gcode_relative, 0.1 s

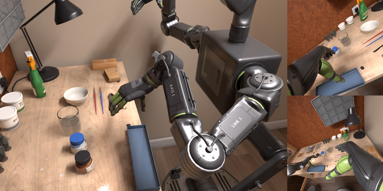R 292 -285 396, 18 84 -52, 96 -26 -9, 96, tips 15 -12 123, 21 106 124, 4 106 125, -13 107 122, -28 104 102. L 440 77 149, 14 -9 -99, -99 3 -15, 93, tips 15 7 124, 21 -101 125, 4 -101 125, -12 -102 122, -28 -101 104. Camera 521 726 651, -17 -81 -57, -98 21 0

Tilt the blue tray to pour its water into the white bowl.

T1 G91 G1 X-0.3 Y-0.1 Z0.1
T2 G91 G1 X-10.2 Y-4.3 Z-17.9 A0.4 B2.7 C-0.2 S92.6
